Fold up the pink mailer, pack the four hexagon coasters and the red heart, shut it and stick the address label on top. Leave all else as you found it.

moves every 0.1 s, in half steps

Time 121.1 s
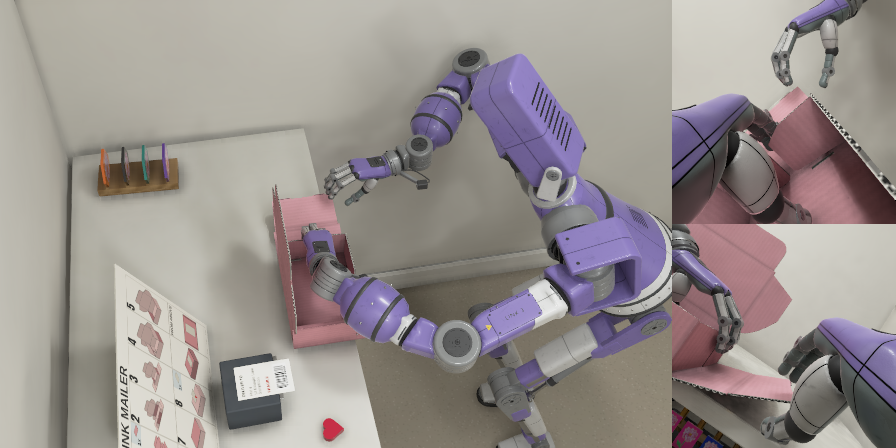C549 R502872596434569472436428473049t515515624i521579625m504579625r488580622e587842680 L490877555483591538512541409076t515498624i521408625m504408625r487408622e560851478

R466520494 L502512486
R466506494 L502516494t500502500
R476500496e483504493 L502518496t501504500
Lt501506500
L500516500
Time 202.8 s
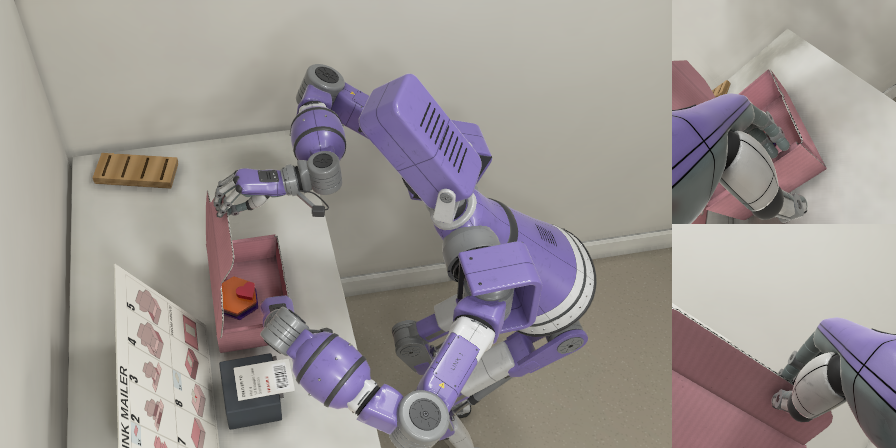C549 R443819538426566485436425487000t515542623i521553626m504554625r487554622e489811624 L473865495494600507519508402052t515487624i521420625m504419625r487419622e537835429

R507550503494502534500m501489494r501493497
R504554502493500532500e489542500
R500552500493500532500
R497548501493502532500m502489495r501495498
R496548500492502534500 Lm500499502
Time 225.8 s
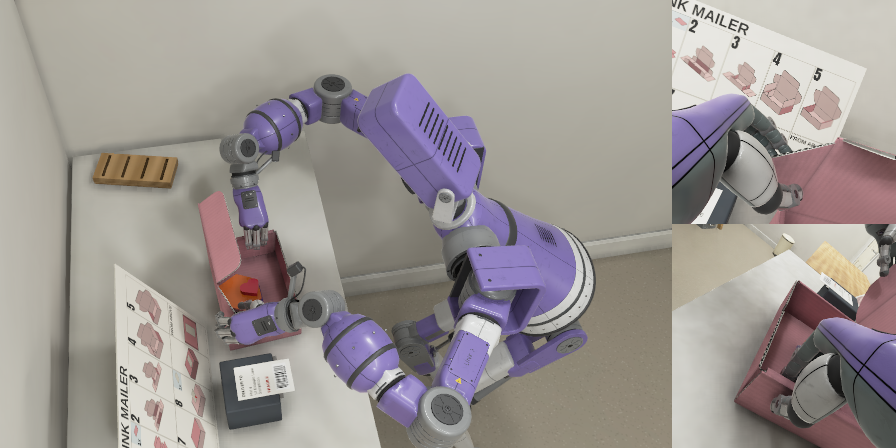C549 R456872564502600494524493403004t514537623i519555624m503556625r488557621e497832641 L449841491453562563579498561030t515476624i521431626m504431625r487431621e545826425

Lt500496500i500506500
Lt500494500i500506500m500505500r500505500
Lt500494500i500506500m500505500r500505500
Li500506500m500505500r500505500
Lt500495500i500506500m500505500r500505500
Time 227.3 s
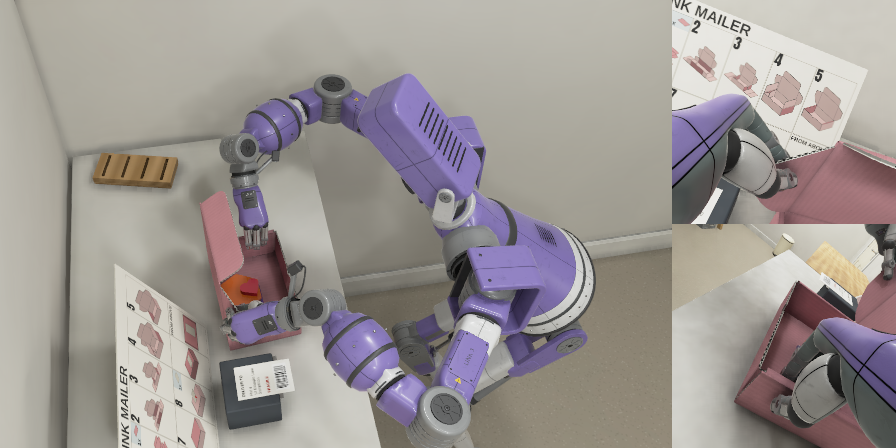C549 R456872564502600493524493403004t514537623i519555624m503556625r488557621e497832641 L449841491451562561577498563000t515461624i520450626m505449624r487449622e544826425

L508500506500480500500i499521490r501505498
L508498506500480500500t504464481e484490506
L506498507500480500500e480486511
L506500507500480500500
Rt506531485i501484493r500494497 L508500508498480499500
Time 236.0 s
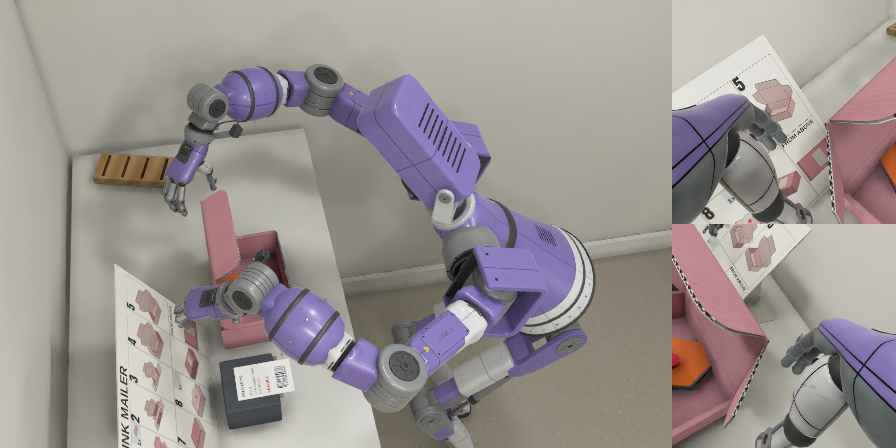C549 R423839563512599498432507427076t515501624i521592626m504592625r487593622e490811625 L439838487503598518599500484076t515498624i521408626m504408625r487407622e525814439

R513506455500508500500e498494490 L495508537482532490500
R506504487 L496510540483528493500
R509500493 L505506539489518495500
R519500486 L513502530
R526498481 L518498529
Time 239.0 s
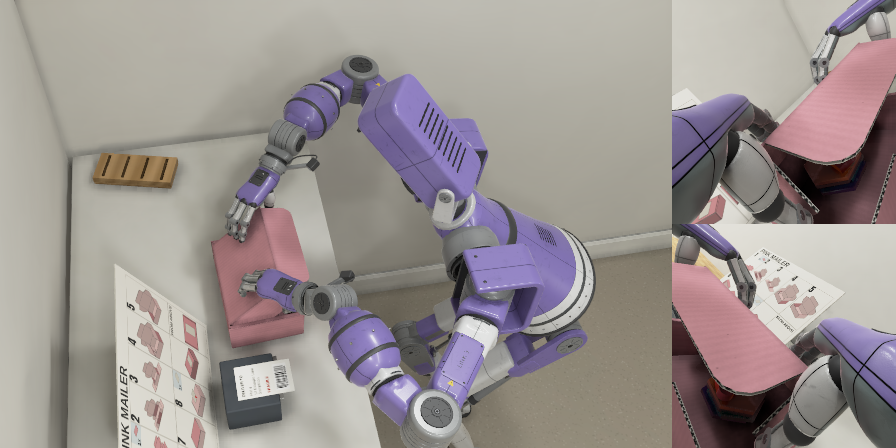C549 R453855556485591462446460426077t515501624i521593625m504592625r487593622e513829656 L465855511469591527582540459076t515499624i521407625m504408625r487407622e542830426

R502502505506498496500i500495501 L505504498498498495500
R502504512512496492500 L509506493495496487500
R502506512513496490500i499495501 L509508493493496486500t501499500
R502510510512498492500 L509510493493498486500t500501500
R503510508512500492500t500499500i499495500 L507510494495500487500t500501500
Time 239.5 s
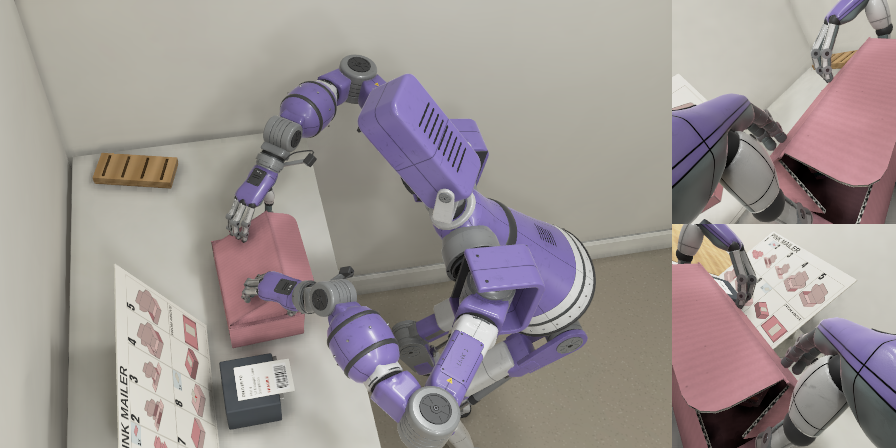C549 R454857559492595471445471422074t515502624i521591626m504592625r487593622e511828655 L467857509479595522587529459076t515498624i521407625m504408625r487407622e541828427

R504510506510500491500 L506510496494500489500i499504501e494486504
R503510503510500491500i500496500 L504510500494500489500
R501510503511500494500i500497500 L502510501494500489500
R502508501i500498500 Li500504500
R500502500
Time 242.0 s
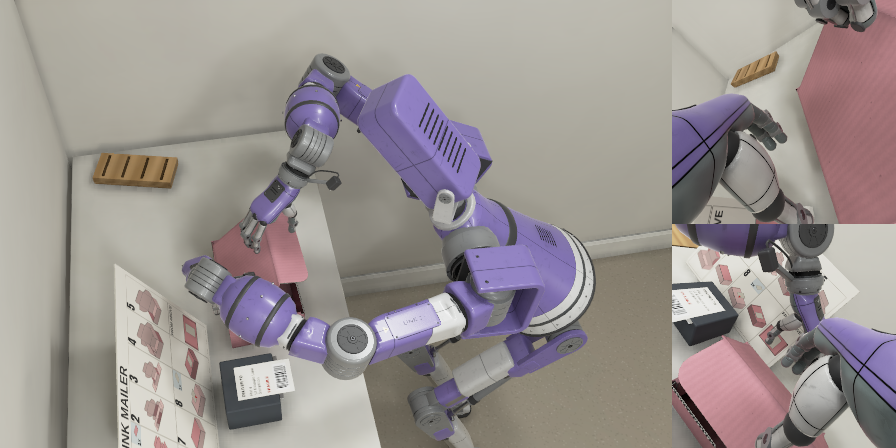C549 R467833533497600498420497440076t515501624i521592625m504592625r487593622e492802624 L432859516500600503538503407076t515499624i521408626m504408625r487407622e506826461

R500502500500500500500 L494554545492522499500
L512570527496510500500e497528501
L515554511
L506518502500500500500
hold
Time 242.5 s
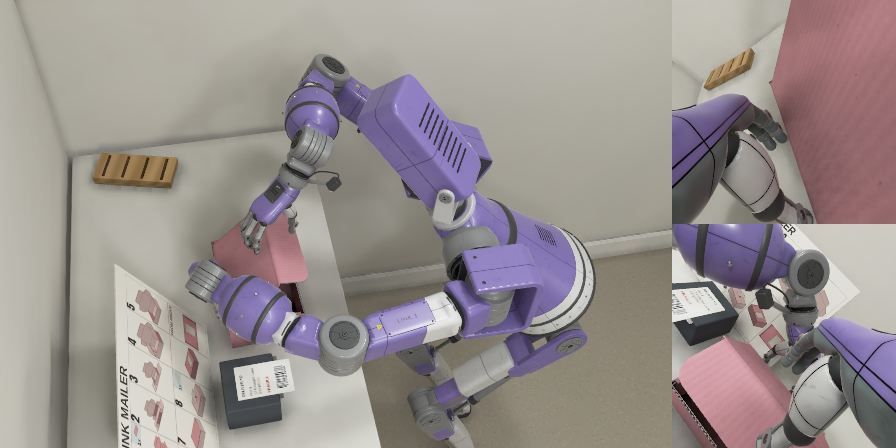C549 R467834533497600498420497440076t515501624i521592625m504592625r487593622e492802623 L434870522500600500530500405076t515499624i521408626m504408625r487407622e503830466

hold
L501500498
hold
R500514500498500504500 L504502502
R499546502494500508500 L509506504
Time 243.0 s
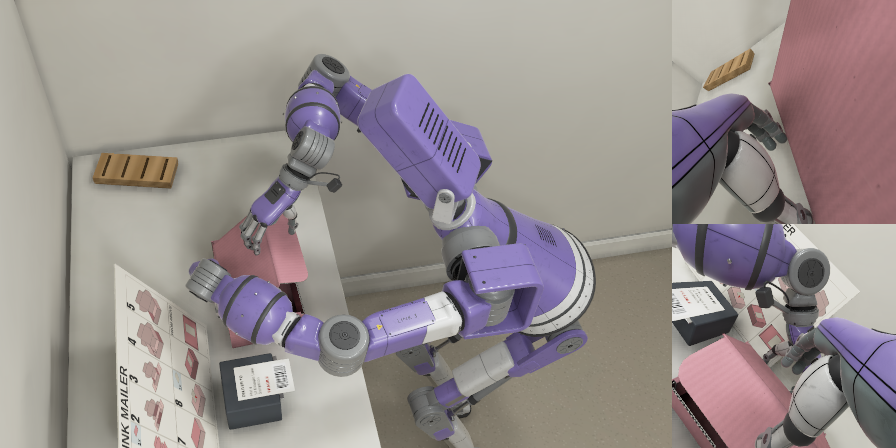C549 R467836533495600497420494440076t515501624i521592625m504592625r487593622e492803624 L434870522500600500530500405076t515499624i521408626m504408625r487407622e503830466

R501564503490500513500 L512508503
R499556502487500516500 L510504502
R500546500487500516500 L508500501
R498542499491500511500e501522518 L506500502
R494542499495500507500t500502500
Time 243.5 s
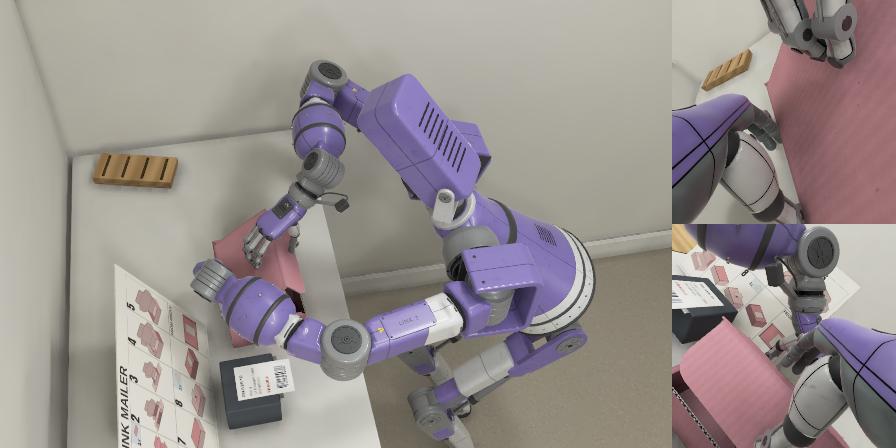C549 R466850533483598487422479442078t515499624i521592625m504592625r487593622e492812630 L436871522500600500531500405076t514499624i520408626m504408625r487407622e504831463

R490540498
R492540499496500505500t500504500 L502502501
R498540504490500513500 Lt501500500
R506540507484500521500t499505501
R510538507481500524500t499505501 Li502501500
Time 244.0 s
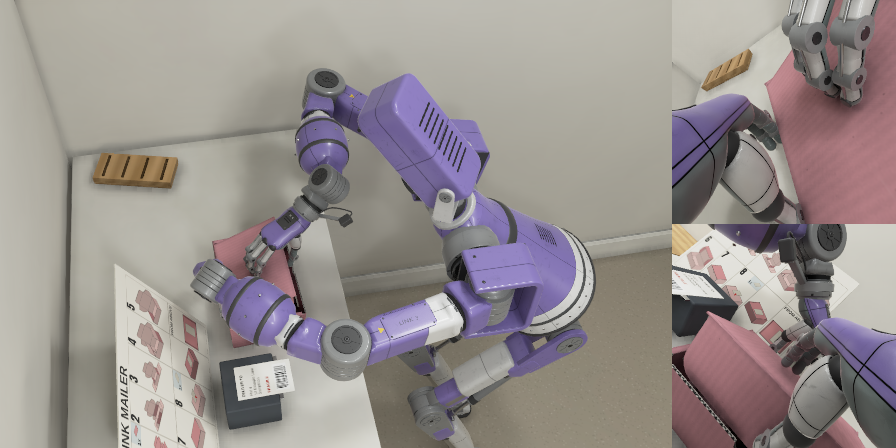C549 R466860534472594479425465444078t516499624i521592625m504592625r487593622e492821633 L436871522500600500531500405076t514499624i520407625m504408625r487407622e504831463

R513530506486498518500
R508516506500498500500t498505501 Lt502500500
R502508505513500486500
R497502503519500476500t498499500e495462482 Lt501500500e500502500
R496498505523500471500i500497501
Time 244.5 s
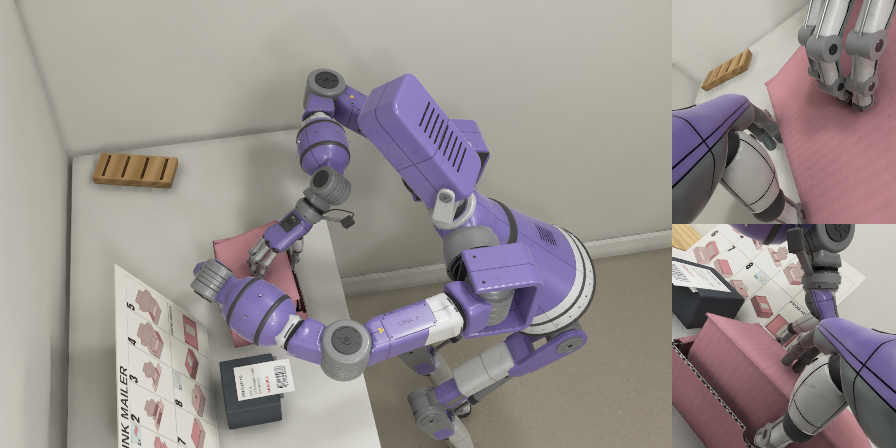C549 R467862535479596484423473442075t516504625i521594625m504594625r487593622e492822634 L436871522500600500531500405076t516498624i521408625m504408625r487407622e504831463

R497498503523500471500t497498500i500497501m500498501
R498500504524502469500t497498500
R501502503524502469500t499501500m500499501r500496500
R504506500524500469500t501507500i499495500m500497500r500500499 L496496498t499500500
R507510499524500469500t502514500i499491500m500494500 L488490497i501501500
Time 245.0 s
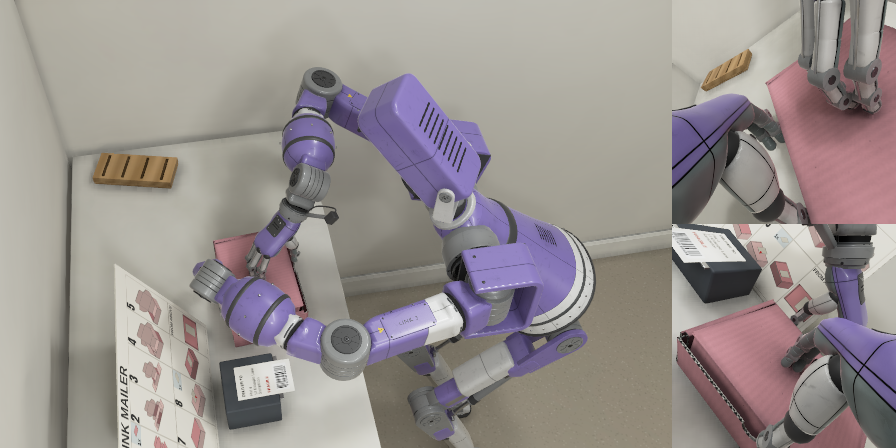C549 R469862536505600504420506440072t514506625i521591626m504595625r487591621e489814626 L435871522500600500531500405075t515498624i522408625m504408625r487407622e504831464

R507510499520500474500t502520499i500488500m500491499r500502500e489484469 L482474497
Rt500493499i500504500m500498500 L485456495i499500500
R504488502 L494440499
R507462503m500504501 L502434501i499499500
R506454501 L506446502
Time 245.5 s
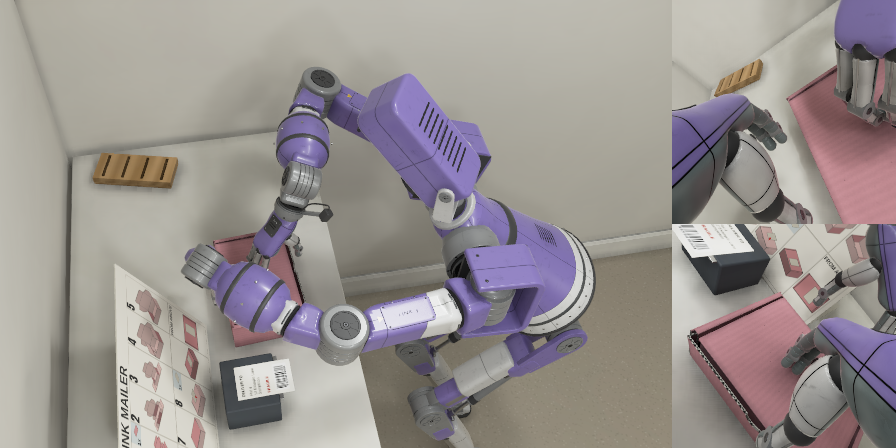C549 R470858536514599510421517441075t515502624i521592626m504592625r487593622e488810621 L433857522500600500530500405076t515498624i521408625m504408625r487407622e503825468

R504474500m500501500 L504472502
hold
hold
hold
R493474512500498500500 L507480488504492506500t500495500i500505500m500505500r500505500e516486468
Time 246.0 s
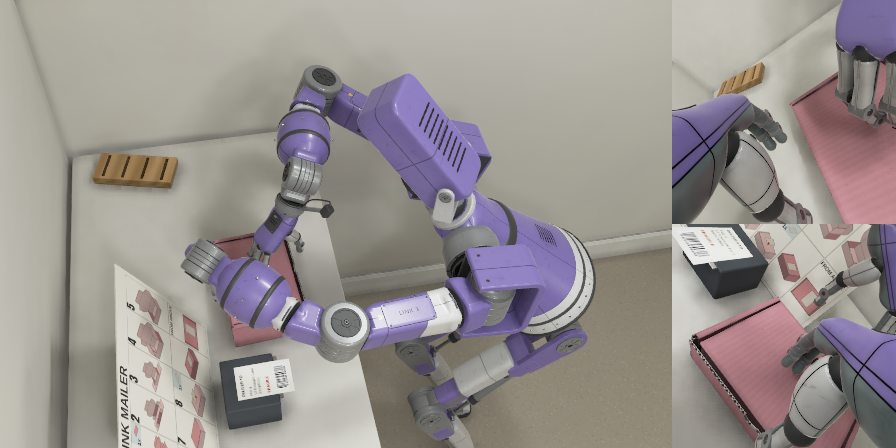C549 R471856536514598511421517441076t515501624i521593626m504593625r487593622e489809621 L434855522500600500531500405076t515498624i521408625m504408625r487407622e503823468

R489454521 L513462480506484511500t500489500i500511500m500511500r500511500e528482445
R493464517 L512470481505488509500t500488500i500512500m500512500r500512500
Lt500489500i500511500m500511500r500511500
R497500501 L498500499t500496500i500502500m500501500r500506500
Lt501485498i500508499m500504499r500504500
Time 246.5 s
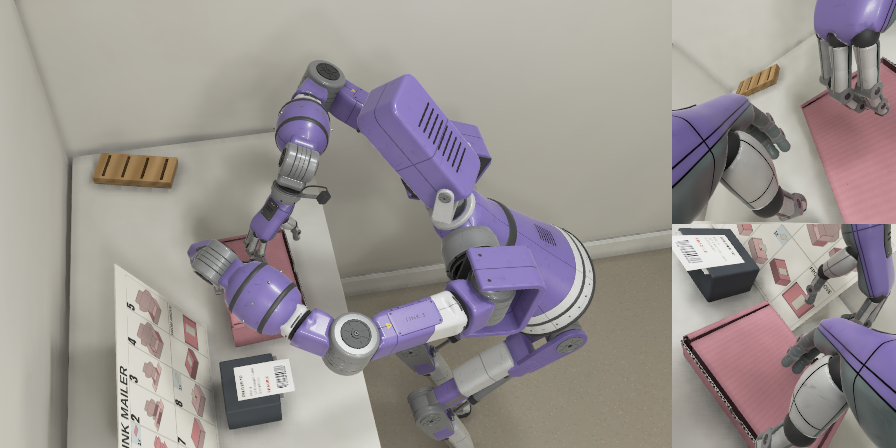C549 R469850539514599510422517440076t515501624i521593626m504593625r487593622e490807624 L435850519495600503537505407049t515485624i521421625m504421625r487422622e507821460

Lt500499500i500502500m500502500
L500500500t500494499i500506499m500504499
Lt500505500i500499500m500501500
Lt500503500
R501500498
hold
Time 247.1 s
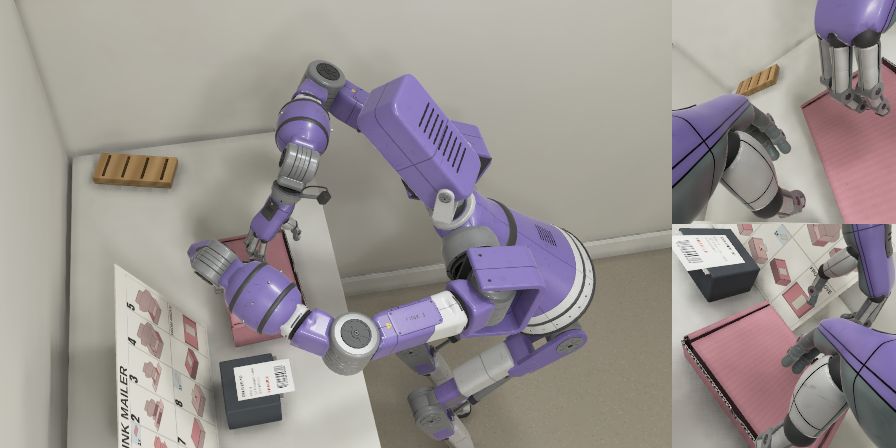C549 R469850539514599511422517440076t515501624i521593626m504593625r487593622e490807623 L435850519495600503537505407043t515482624i521424625m504424625r487423622e507821461

hold
hold
R482494521497494501500t500507500i500496500m500494500r500495500 L507496494505488509500
R465486541497488503500t500512500i500490500m500489500r500489500 L515494487512476518500
R456486551497486503500t500513500i500489500m500488500r500488500 L518494484515472522500
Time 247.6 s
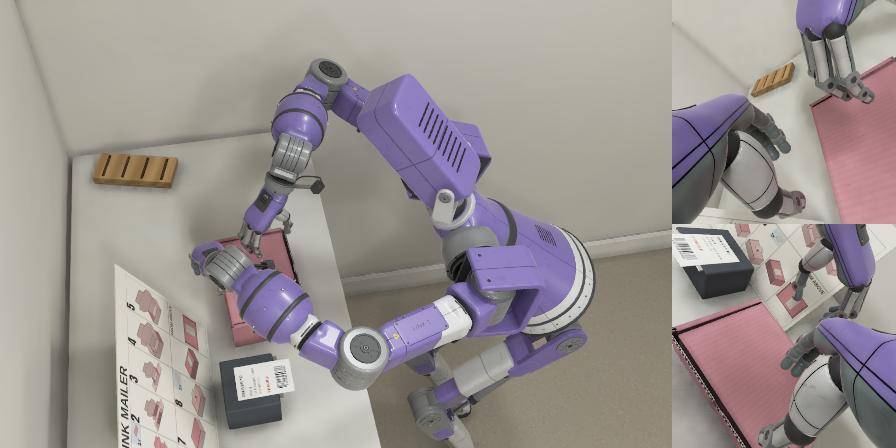C549 R464848545512599510425515436062t515509624i521586626m504585625r487586622e492809628 L437849517486599507547513413044t515483624i521424625m504424625r487423622e511822453

R455492548497486503500t500510500i500490500m500489500r500489500e517516540 L516494487513472521500
R452494551495486502500t500503500i500496500m500495500r500495500e517516536 L516498487514472519500
R452494551497486503500t500502500i500495500m500496500r500496500e516516533 L516498487514472519500
R453496547497488503500i500498500m500499500 L516498489513472521500
R455494548497488503500t501511499i500493499m500496499 L517500490513472521500
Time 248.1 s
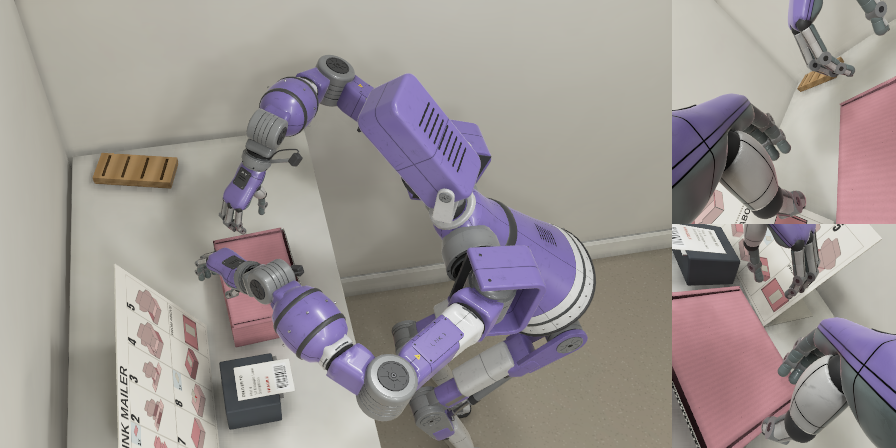C549 R451846558508599507434511426047t515516624i521578626m504577625r488577622e496814637 L440848514464592512564534431044t515483624i521424625m504424625r487423622e523823439

R454494550497486503500t501500500i500499500m500499500 L517502490514472519500
R455494548497486503500t501508499i500494499m500497500 L516500489514474519500
R453494549497486503500t500496500i500502500m500501500 L516500489513472521500
R453494549496486505500m500501500 L516502489513472521500
R454494550496486505500 L515500491513472521500
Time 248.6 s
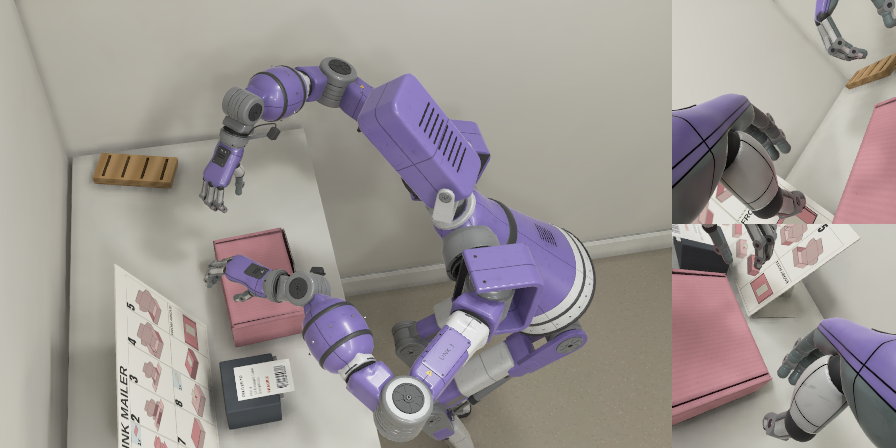C549 R439844572504600504444506417043t515518624i521576625m504576625r488577622e498818640 L444848511444582511570554454044t515483624i521424625m504424625r487423622e530830433

R454496550497486503500 L515500491513472521500
R453494547497486503500e494500493 L513500490513472521500
R453494547497486503500e493500491 L513500490513472521500
R455494548497486503500e492502488 L515500491513472521500
R454496550497486503500e486500481 L515500491513470521500
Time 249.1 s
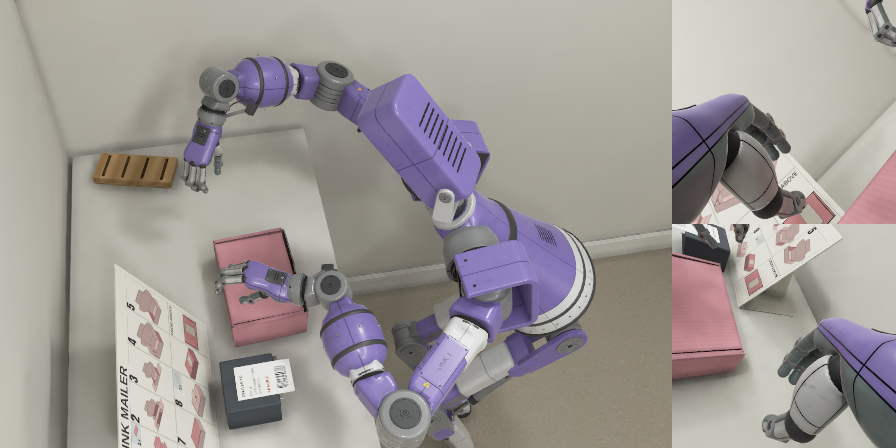C549 R426843585502600500456501410044t515517624i521577625m504576625r488577622e496819639 L448847508427569504567572481044t515483624i521424625m504424625r487423622e531841433

R453494549497488503500e483494473 L512500492511472520500
R453494549497488503500 L514502493511472520500e480532520
R453492549496486505500 L515502491513470521500
R457494544498486504500 L512502492512474518500
R473500527499492502500 L506502496506484511500
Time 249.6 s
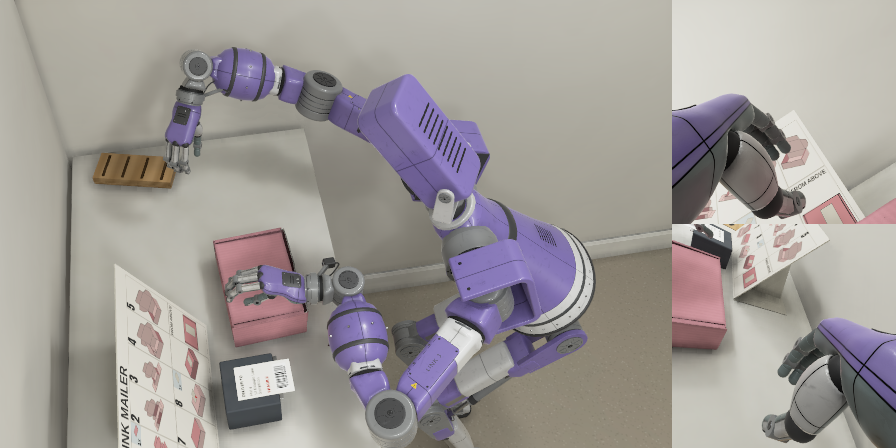C549 R414841598500600496467496406044t515517624i521577625m504576625r487577622e489817627 L451846505417555492555583506044t515483624i521424625m504424625r487423622e527851438

hold
hold
hold
hold
hold
R499500502
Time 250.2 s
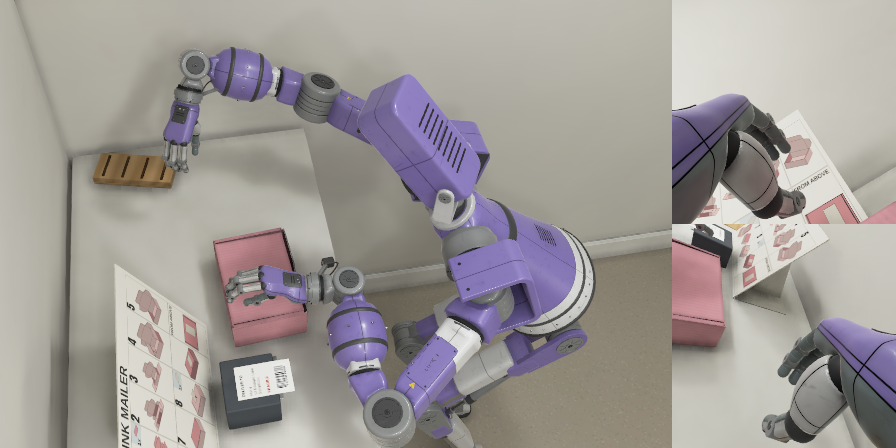C549 R414841598499600496467496406044t515517624i521577625m504576625r488577622e488816625 L451846505417554490554584506044t515483624i521424625m504424625r487423622e526852439

L498502499
hold
hold
hold
B497502501
B491507503
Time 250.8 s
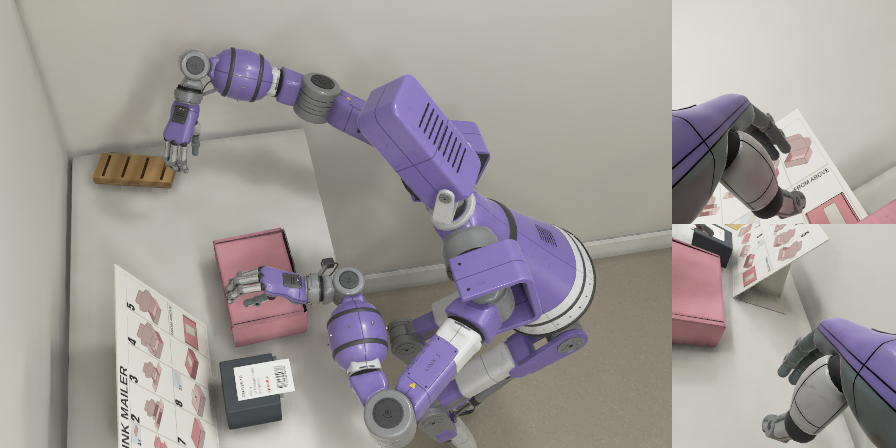C549 R414842598499600496467496406044t515517624i521577625m504576625r488577622e488816624 L451847505417554490554584506044t515483624i521424625m504424625r487423622e526852439

B483514506
B474521509
L505498498 B467527512
B464530513
B461532514
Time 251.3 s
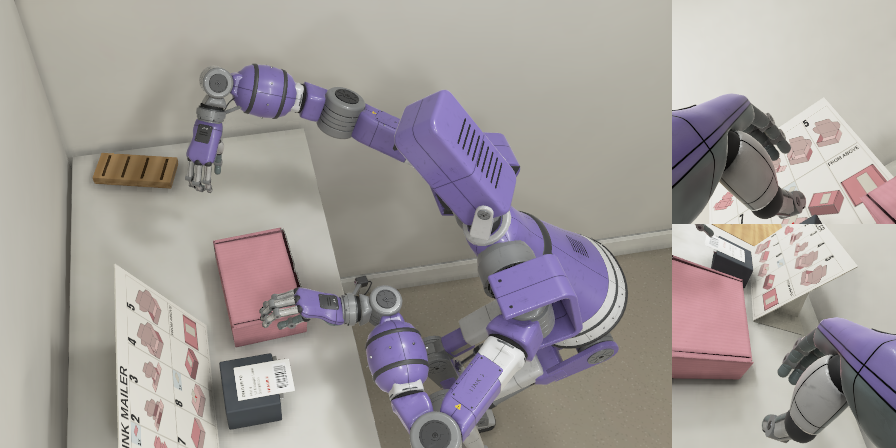C549 R431841581499600496471496404044t515517624i521577625m504576625r488577622e502816612 L472847489417554487554584508044t515483624i521424625m504424625r487423622e547852428

B462531513
B466528512
B471524510
B478518508
B486511505
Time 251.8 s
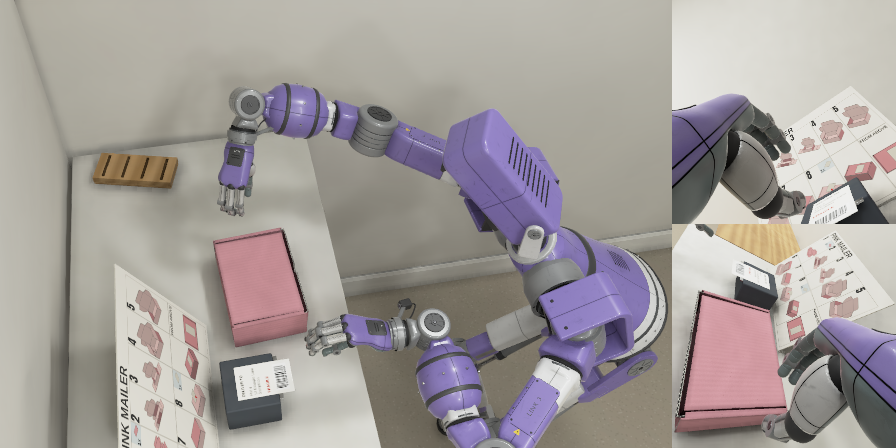C549 R449841564499600497475497403044t515517624i521577625m504576625r488577622e519816597 L493846475417554484553584510044t515483624i521424625m504424625r487423622e572852416

hold
hold
hold
hold
hold
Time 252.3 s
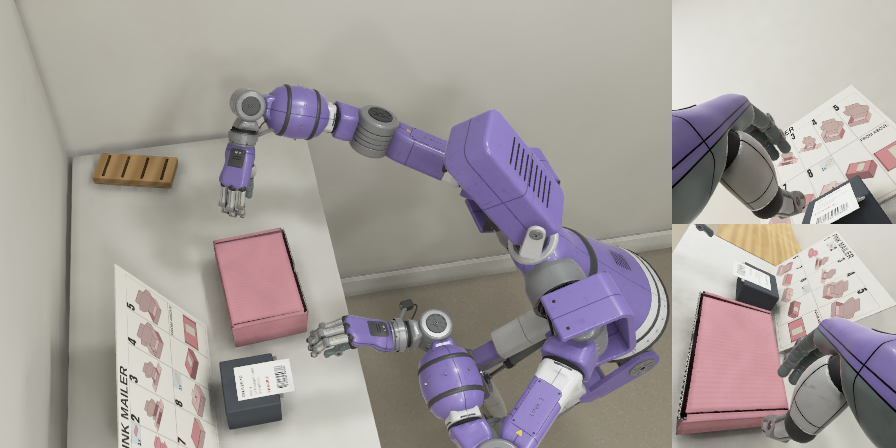C549 R449841565499600496475496403044t515517624i521577625m504576625r488577622e521816597 L493847475418554484553584510044t515483624i521424625m504424625r487423622e574852415

hold
hold
L485544495
L471584492e513540506
L459592489e509538508
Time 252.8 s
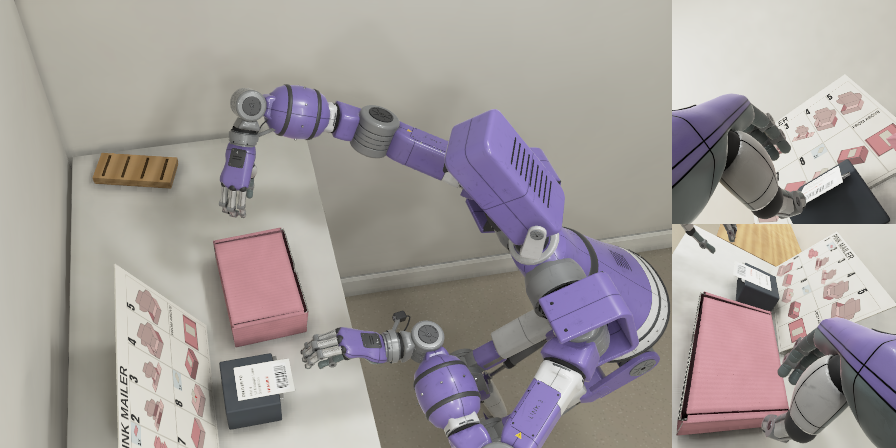C549 R449841564499600496475496403044t515517624i521577625m504576625r488577622e521816596 L489858474418554484553584510044t515483624i521424625m504424625r487423622e575857415

L453574488e500528511
L451546487e493514512
L450518489e486502511
L454502491
L465500491
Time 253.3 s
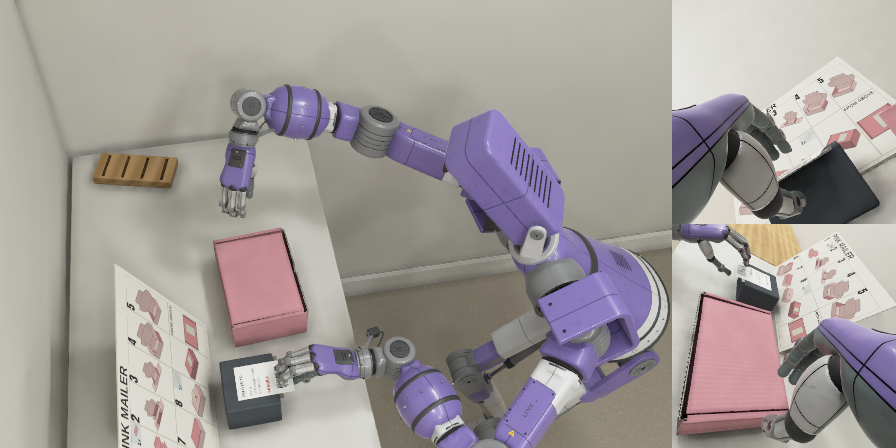C549 R449841564499600496475496403044t515517624i521577625m504576625r488577622e521816596 L476866471418554484553584510044t515483624i521424625m504424625r487423622e573860419

L480500496
hold
hold
hold
Lt500495500i500504500m500504500r500505500
hold
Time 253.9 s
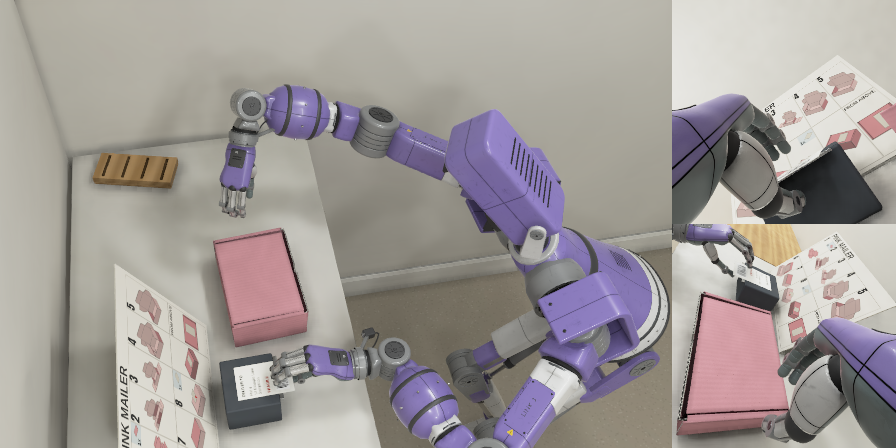C549 R449841564499600496475496403044t515517624i521577625m504576625r488577622e521816596 L474866470418554484553584510040t515481624i521426625m504425625r487426622e572860419

Li500504500m500504500r500505500
Lt500497500i500504500m500504500r500505500
Lt500497500m500504500r500505500
Li500504500m500504500r500505500
Lt500497500i500503500m500504500r500505500
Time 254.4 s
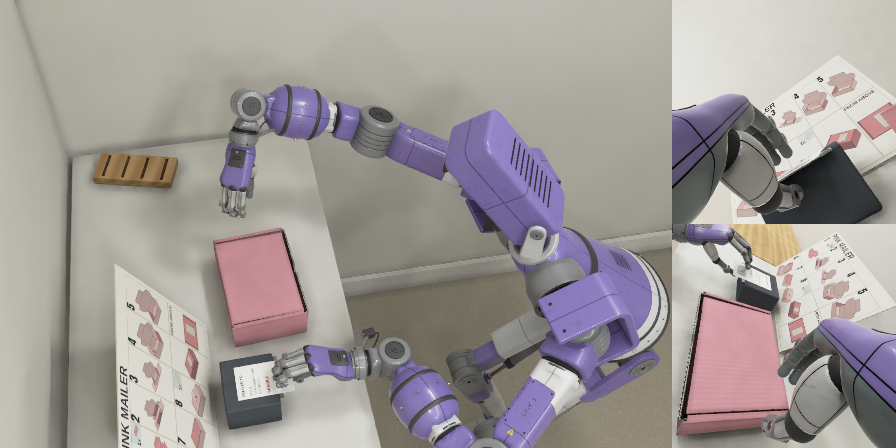C549 R449841564499600496475496403044t515517624i521577625m504576625r488577622e521816596 L475866470418554484553584510030t515476624i521432625m504431625r487433622e572860419

Lt500497500i500503500m500504500r500505500
Lt500497500i500503500m500504500r500505500
Lt500497500i500503500m500504500r500505500
Lt500496500i500503500m500504500r500505500
Li500503500m500504500r500505500
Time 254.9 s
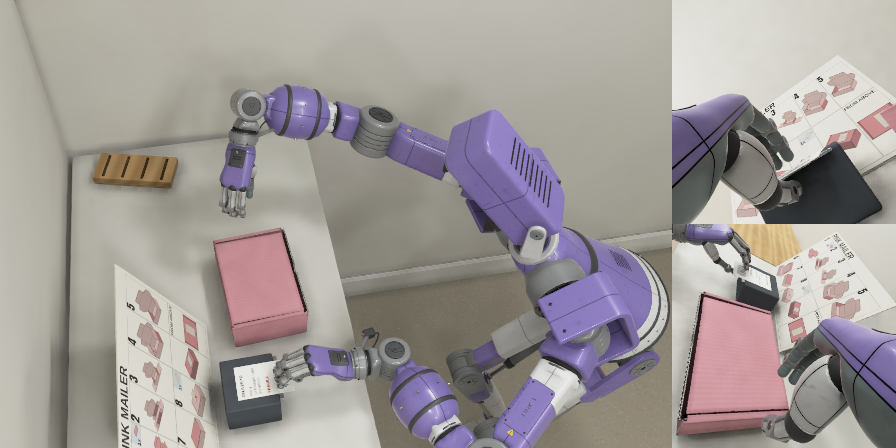C549 R449841564499600496475496403044t515517624i521577625m504576625r488577622e521816596 L475866470418554484553584510020t515472624i521436625m504438625r487441622e572860419

Lt500496500i500503500m500504500r500505500
Lt500496500i500504500m500504500r500505500
Lt500496500m500504500r500505500
Lt499496500i500504500m500504500r500505500
Lt499496500i500504500m500504500
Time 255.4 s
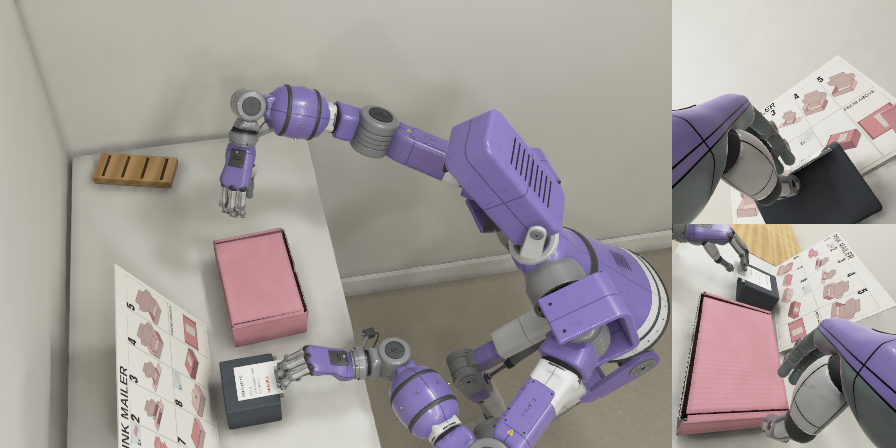C549 R449841564499600496475496403044t515517624i521577625m504576625r488577622e521816596 L475866470418554484553584510009t515466624i521441625m504444625r487448622e572860419

Lt500496500i500504500m500504500
Lt500496500i500504500m500505500
Lt500495500i500504500
Lt500495500i500504500m499500500
Lt501500500i500504500m500499499
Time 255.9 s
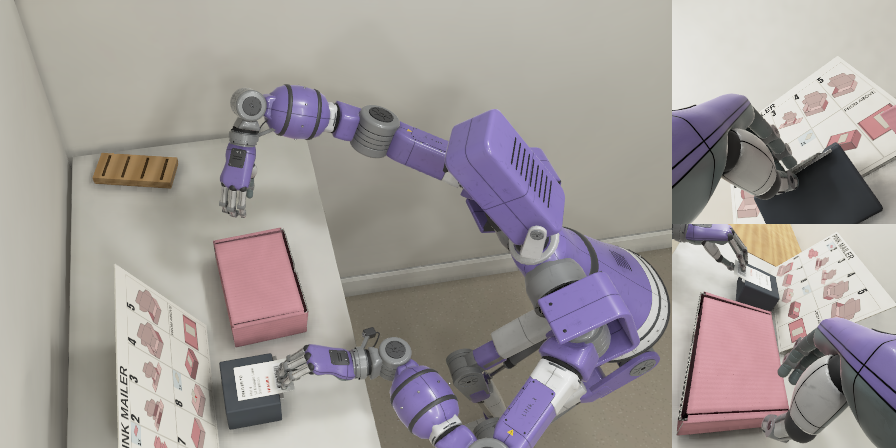C549 R449841564499600496475496403044t515517624i521577625m504576625r488577622e521816596 L475866470418554484553584510002t514463625i521446626m504446626r487448622e572860419

Lt502487496i499506498m500505498r501503499
Lt503475489i499512494m501510496r501505498
L502498501t505465482i498518490m501512494r501506497
L510496502t504469484r501507497
L520484504i498518491m500512494
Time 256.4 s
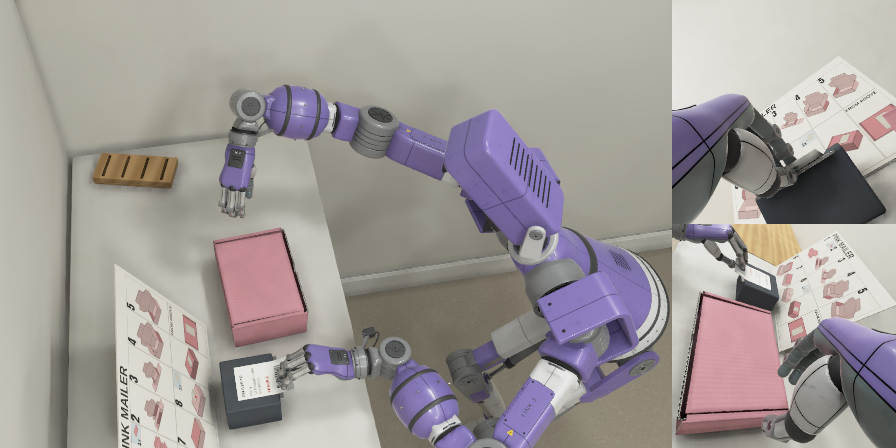C549 R449842564500600496475496403044t515517624i521577625m504576625r488577622e521816596 L475865470418554483553584510000t516458623i523448625m505447625r487449622e572860419

L529468508r502507497
L525446507m500512494e498472490
L514422504t505473486i499519491e489456491
L509406504e485452495
L507402509e480452502
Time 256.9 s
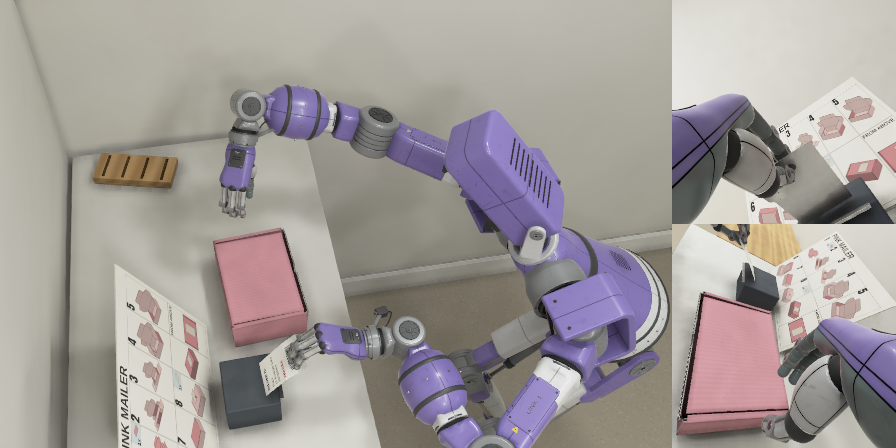C549 R449841564499600496475496403044t515517624i521577625m504576625r488577622e521816596 L480846472418554484553584510000t515457623i520447625m503448625r489456619e571852417

L496424533498498504500e463468521
L479464569499498508500e437494555
R493514510 L467492597498498510500e425510578
R483536530 L464506602498496510500e429514589
R483540530 L464508602497496512500e434512596
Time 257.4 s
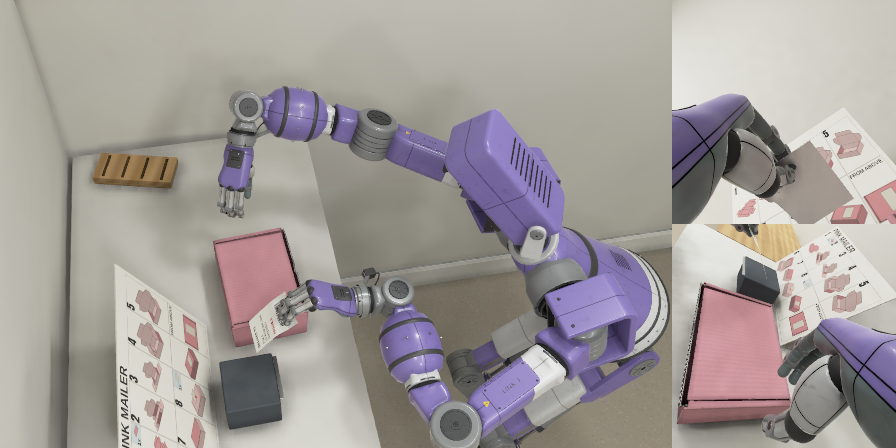C549 R447846568500600496475496403044t515517624i521577625m504576625r487577622e520817595 L474839493414548481547588511000t515457623i520447625m503448625r489456619e556849432

R491522516 L464508604497498512500e444512598
L465506600497498512500e455510598
L466508603497498512500t503473486i499519490m502512493r499499500e460508607
L465510605497498512500e467502606
L464510602497498512500e475498609
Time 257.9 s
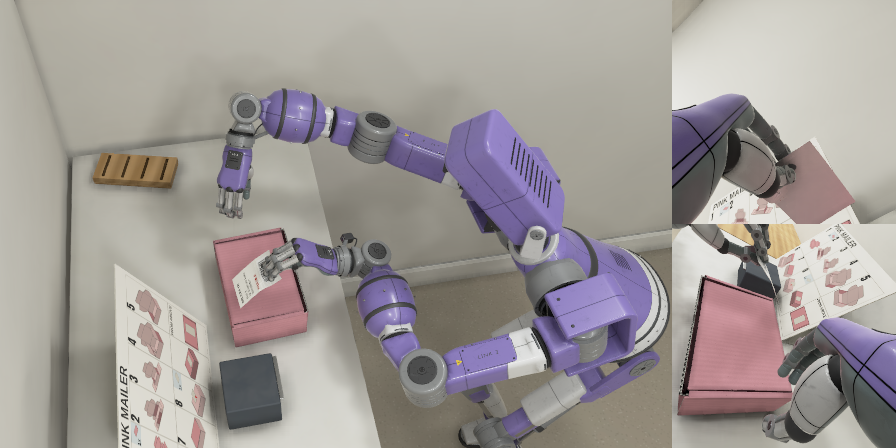C549 R446848569499600496475496403044t515517624i521577625m504576625r488577622e519818594 L464841521410538477537593509000t514457623i520448625m501449625r488455619e544851461

L465506600497498512500e485500611
L464506602498498510500e494498619
L474506580499498508500e502498597
L488504538e502496545
Le499500506
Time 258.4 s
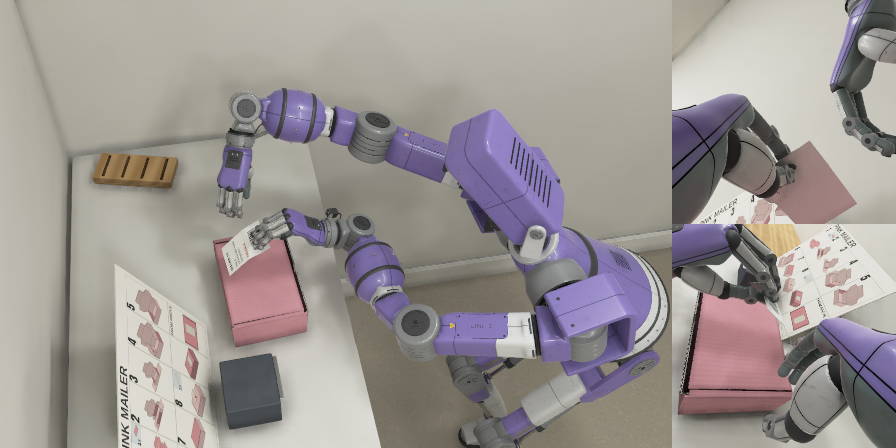C549 R446848569499600496475496403044t515517624i521577625m504576625r488577622e519818594 L458842540408531474530595509000t514457623i520448625m501449625r488455619e542851486

Lt503474487i499520490m504513493
hold
hold
hold
R497500501 L498500499
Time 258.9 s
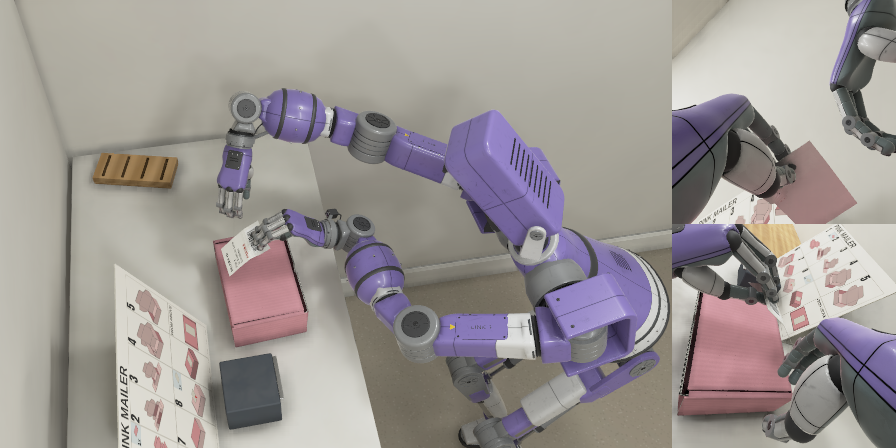C549 R446847569499600496475496403044t515517624i521577625m504576625r488577622e519818594 L458842540408531475530595509000t515457623i520448625m501449625r488455619e542851485

hold
hold
hold
R501506457 L510530502t501486494i500510495m503507496
R502512416 L520558504499500497500t499500500i500501500m500501500
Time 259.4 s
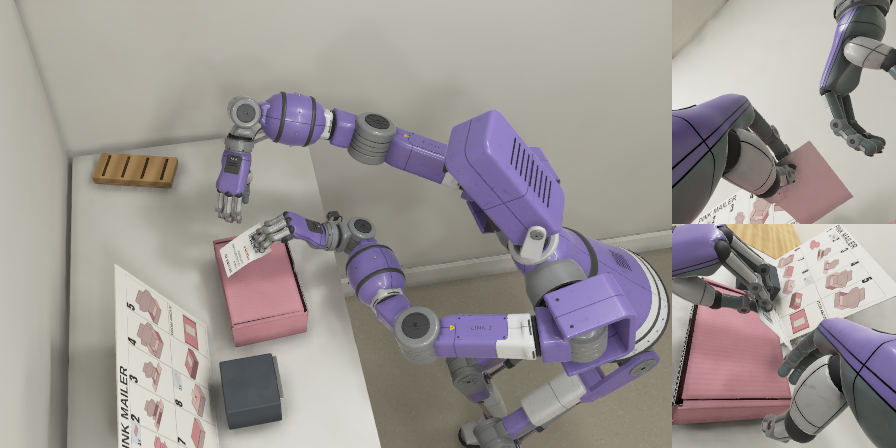C549 R446848563500600497475497403044t515517624i521577625m504576625r488577622e519819593 L459846540408531475530595508000t515458623i521447625m502449625r488455619e542852485

R503516399 L522562505500500496500t500501500i500499500m500499500r500499500
R503514399 L519550506502500494500t500502500i499498500m499498500r500498500
R503514403e492504473 L515538505503500493500e506514502
R502516409 L514530504502500490500r500498500
R501532444 L514530504502500490500
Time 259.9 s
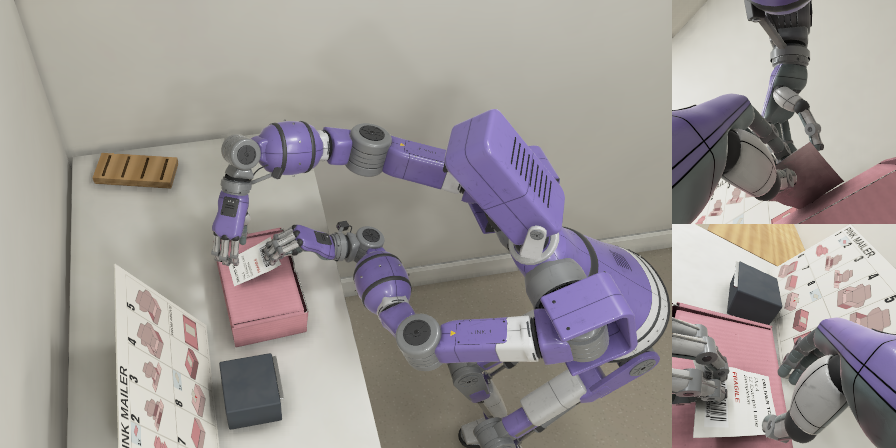C549 R447853537500600497475497403044t515517624i521577625m504576625r488577622e517821587 L464858542411538475537593510000t515460623i520445625m501447625r488452619e545859485

R500548480 L512528503503500493500i500501500
R499552502 L507516503502500496500
R499548502
R500534500
R500522500
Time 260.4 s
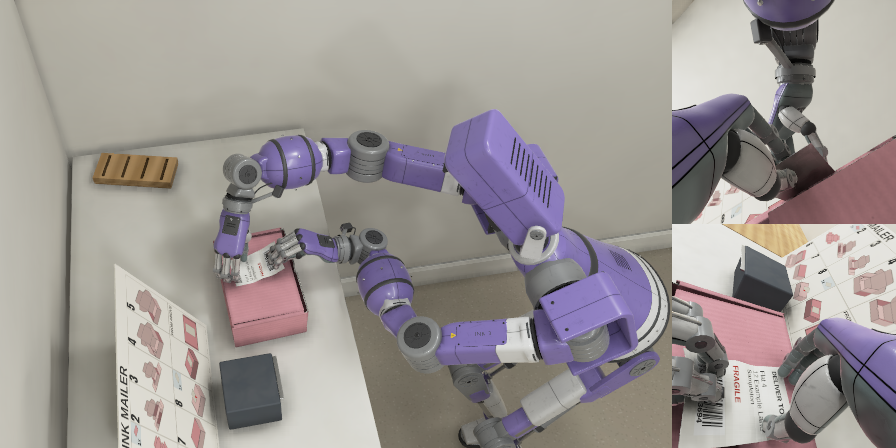C549 R446864537499600496475496403044t515517624i521577625m504576625r488577622e517828589 L465861542412540476539591511000t515460623i520446625m501447625r488452619e545861485

R501520503
R499524502t500500501
Rt500500501 Lt499499499
R499524502 L497502501
Rt500500501
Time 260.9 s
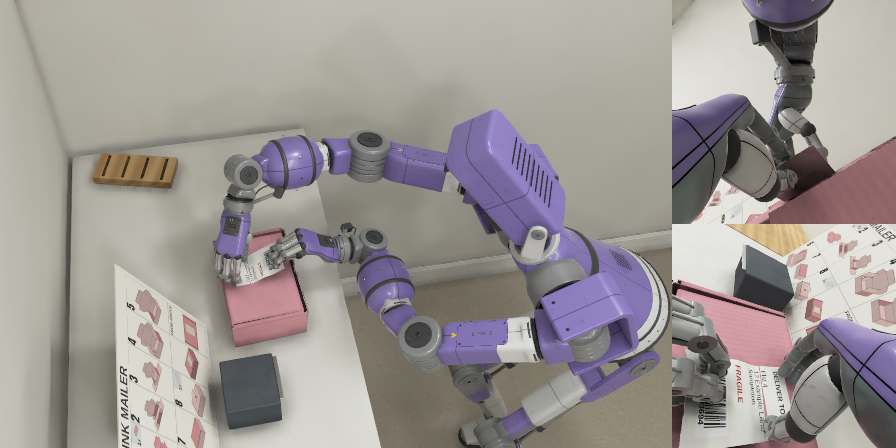C549 R447864536499600497475497403044t514517624i521577625m504576625r488577622e517828589 L466861542412540476539592511000t515461623i520446625m501447625r488452619e545861486

hold
Lt499502500i500497500m499497500r500497500
R497526503t501500501 Lt499509501i500492501m500491500r499488501
Lt499512501i501491500m500491500r499488502
Lt500512501m502493500
